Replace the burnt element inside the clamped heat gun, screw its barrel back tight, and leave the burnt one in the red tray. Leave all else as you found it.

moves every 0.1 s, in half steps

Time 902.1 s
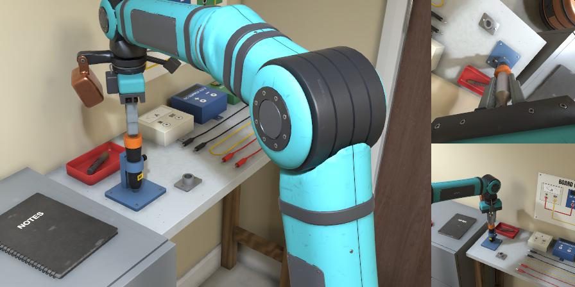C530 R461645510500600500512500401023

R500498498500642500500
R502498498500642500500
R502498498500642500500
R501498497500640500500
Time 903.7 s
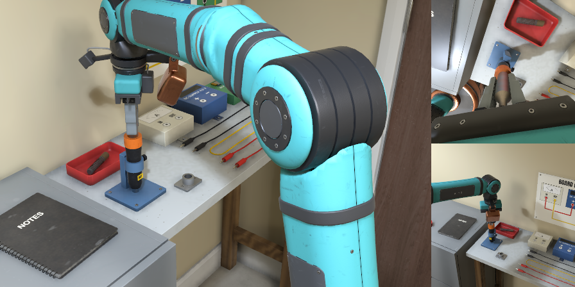C530 R461645510500600500508500600023

R500498498500642500500
R500498498500634500500
R499498498500594500500
R501498497500550500500
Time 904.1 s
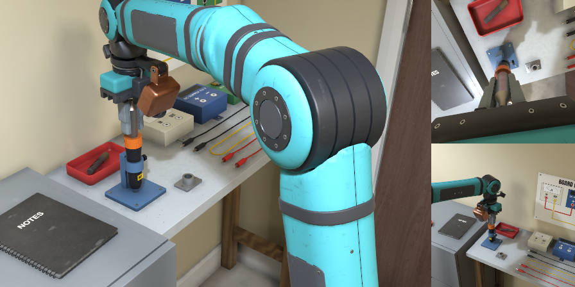C530 R461645510500600500570500572023

hold
hold
hold
hold
R500498497500454500511
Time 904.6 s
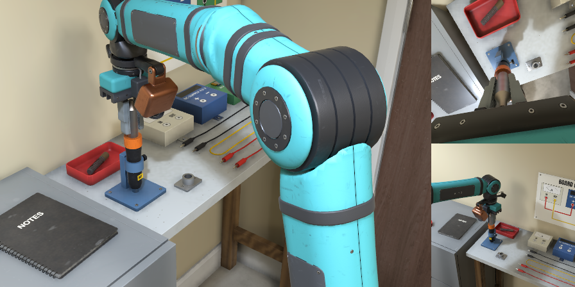C530 R461645510500600500572500569023

R500498497500410500500
R500496497500376500500
R501496497500366500500
R501496497500362500500
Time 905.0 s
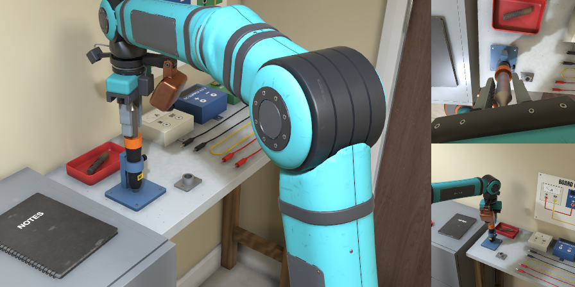C530 R461645510500600500520500598034

R502496498500362500500
R502496498500362500500
R502496498502362500500
R501496498502362501500
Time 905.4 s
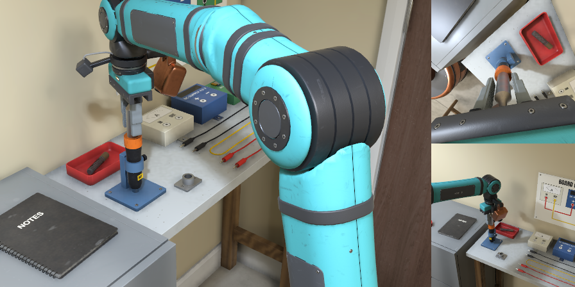C530 R461645510500600500443500582034

R501496498502362501500
R500498497500362500500
R501498497500362500500
R501498497500360500500
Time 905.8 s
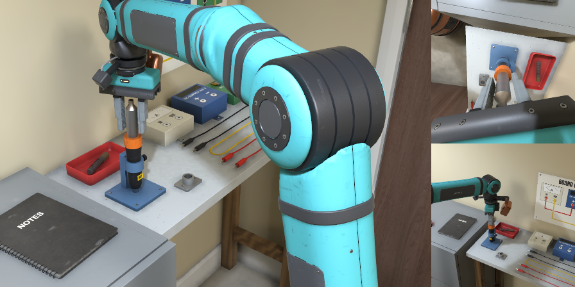C530 R461645510500600500401500514034

R502496498500362500500
R502496498500362500500
R501496498499362502500
R501496498499362502500
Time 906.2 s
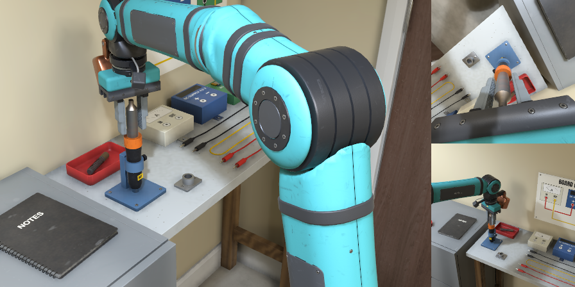C530 R461645510500600500422500438034

R500496497500362500500
R500498497500362500500
R501498497500362500500
R501498498500362500500
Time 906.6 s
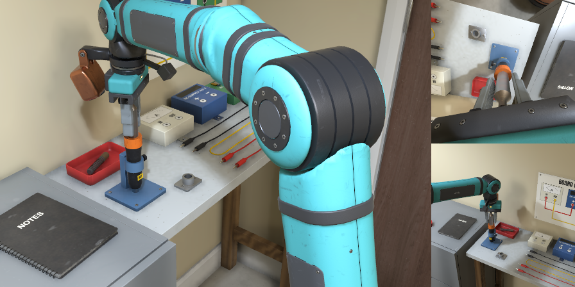C530 R461645510500600500492500400034

R502496498500362502500
R502496496500362500500
R501496496500368500500
R501498498500406500500
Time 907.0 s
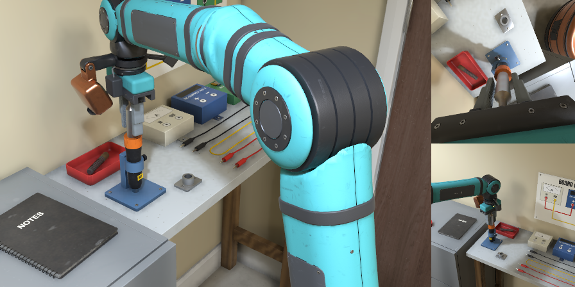C530 R461645510500600500567500425034

hold
hold
hold
hold
R500496497500500500500
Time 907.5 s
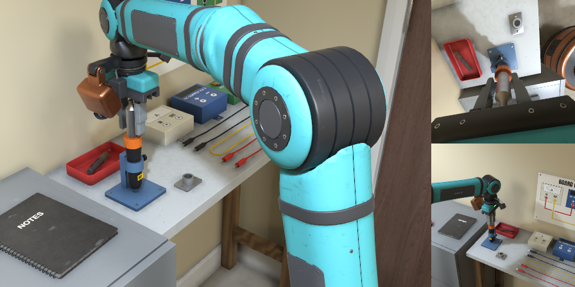C530 R461645510500600500581500441034

R500496497500524500467
R500496497500568500500
R500496497500608500500
R500498497500630500500
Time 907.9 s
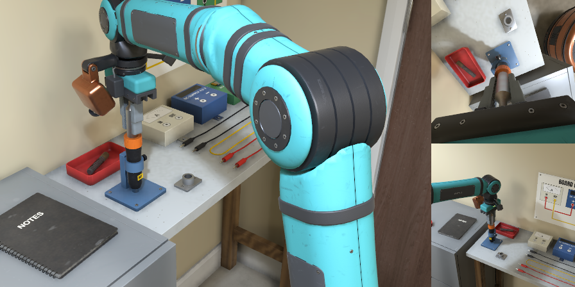C530 R461645510500600500559500419022

R501498498500638500500
R502498496500640500500
R501498496500640500500
R500498496500638500500
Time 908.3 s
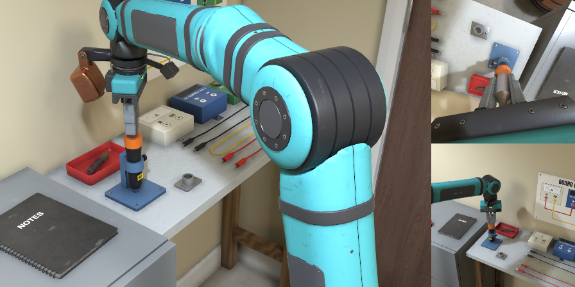C530 R461645510500600500482500402022

R502498498500638500500
R501498497500640500500
R501498497500640500500
R500498497500640500500
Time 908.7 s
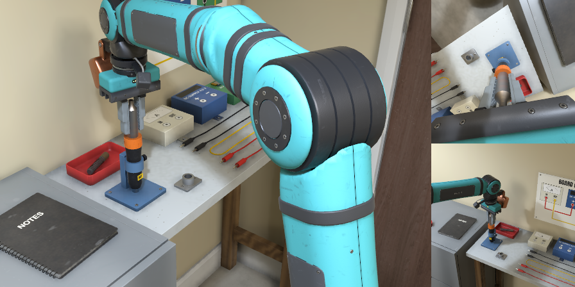C530 R461645510500600500416500446022

R500498496500640500500
R501496496500640500500
R501496496500638500500
R500496496500638500500
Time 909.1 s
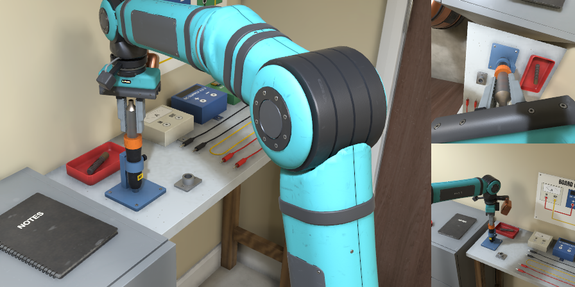C530 R461645510500600500403500525022

R501496496500640500500
R501496497500640500500
R500496497500640500500
R500496497500638500500
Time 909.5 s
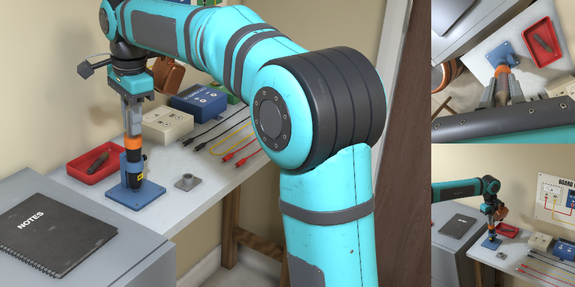C530 R461645510500600500453500588022

R499496497500632500500
R501496498500620500500
R500496498500602500500
R500496498500584500500
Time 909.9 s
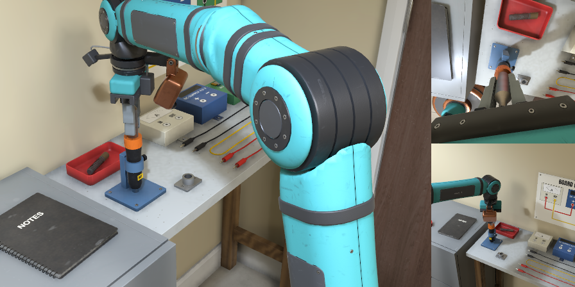C530 R461645510500600500522500598023

R500496498500562500500
R501496497500536500500
hold
R501496497
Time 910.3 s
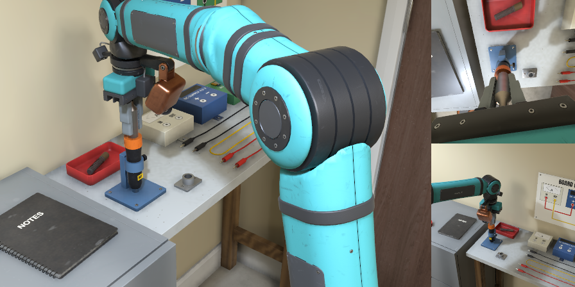C530 R461645510500600500547500588022

hold
hold
R501496497500522500500
R501496497500542500500
